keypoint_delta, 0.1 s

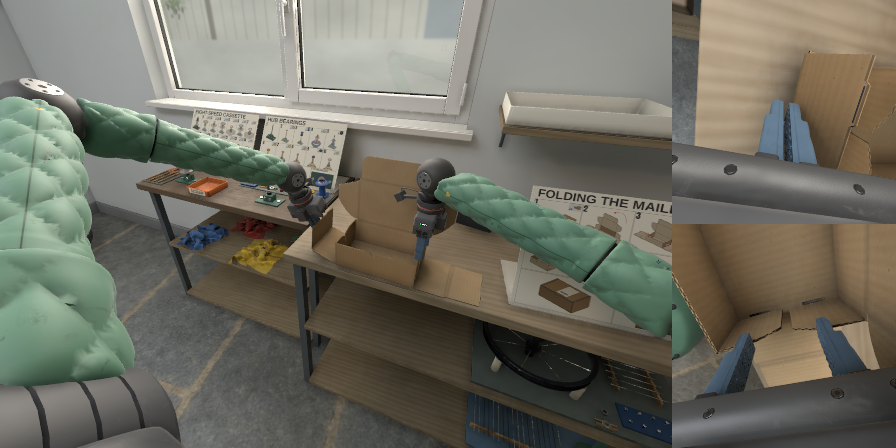R 234 478 651, 0 100 0, 45 0 89, 63. L -54 516 804, 35 93 13, 86 -27 -43, 4. Base. Camera 1325, 0 52 85, 100 0 0

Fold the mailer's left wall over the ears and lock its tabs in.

R501509501496499494500500502 L513478489525490496489503514 B500500500
